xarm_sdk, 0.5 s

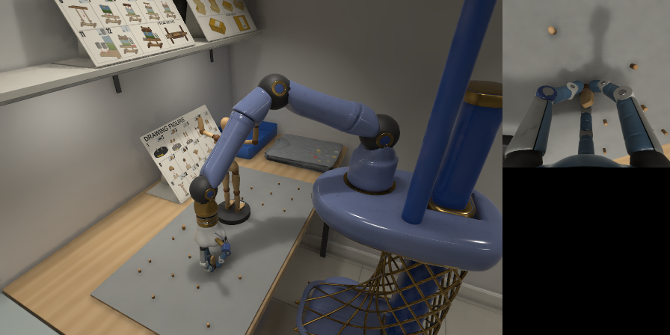R 444 370 824, -7 9 -99, 87 49 -1, 11, tips 0 -13 146, 12 7 147, -12 7 146. Base. Camera 81 891 1514, 35 -79 -50, -92 -39 -3
arm.set_servo_cartesian([444.3, 370.4, 824.4, -179.2, -6.4, 119.3])
arm.set_gripper_position(66)
arm.move_thumb(0.0, -13.1, 146.3)
arm.move_index(11.8, 6.6, 146.8)
arm.move_middle(-12.1, 6.8, 145.9)
base.move(0.0, 0.0, 0.0)

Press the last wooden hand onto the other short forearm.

arm.set_servo_cartesian([444.3, 370.6, 839.1, -179.1, -6.4, 119.3])
arm.set_gripper_position(0)
arm.move_thumb(0.0, -2.8, 140.7)
arm.move_index(-3.4, -1.7, 138.0)
arm.move_middle(0.3, 0.3, 139.1)
